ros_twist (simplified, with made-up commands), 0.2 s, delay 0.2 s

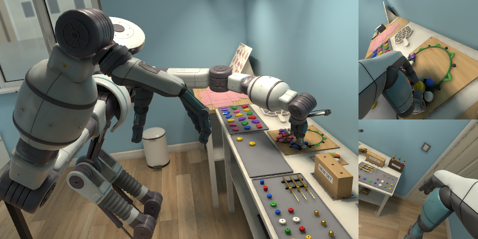R 475 -703 1300, 0 0 -100, 100 0 0, 119, tips 21 -14 152, 30 130 154, 6 130 155. L 893 20 883, -1 1 -100, 5 -100 -1, 12, tips 24 -35 133, 26 -79 136, 9 -56 81. Camera 611 -1231 1546, -19 91 -37, 98 15 -13

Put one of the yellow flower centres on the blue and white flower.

right_twist: {linear: {x: 0.000, y: 0.000, z: 0.000}, angular: {x: 0.00, y: 0.00, z: 0.00}}
right_gripper: {position: 0.119}
right_thumb: {thumb_x: 0.000, thumb_y: 0.000, thumb_z: 0.000}
right_index: {index_x: 0.000, index_y: 0.000, index_z: 0.000}
right_middle: {middle_x: 0.000, middle_y: 0.000, middle_z: 0.000}
left_twist: {linear: {x: 0.000, y: 0.000, z: 0.000}, angular: {x: 0.00, y: 0.00, z: 0.00}}
left_gripper: {position: 0.000}
left_thumb: {thumb_x: 0.001, thumb_y: -0.020, thumb_z: -0.010}
left_index: {index_x: 0.004, index_y: 0.015, index_z: -0.009}
left_middle: {middle_x: 0.000, middle_y: 0.000, middle_z: -0.006}
